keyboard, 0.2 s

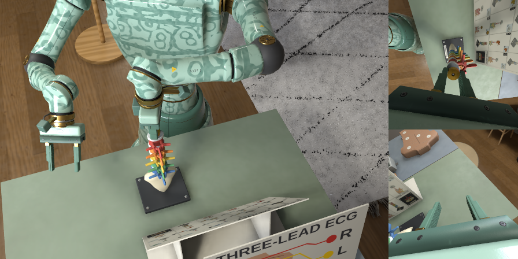R -361 997 627, -2 76 -65, -100 0 4, 61. L -106 905 685, 1 100 -2, -4 -2 -100, 26. Base. Camera 1218, 0 80 60, 100 0 0

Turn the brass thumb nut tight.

L> e24 x25
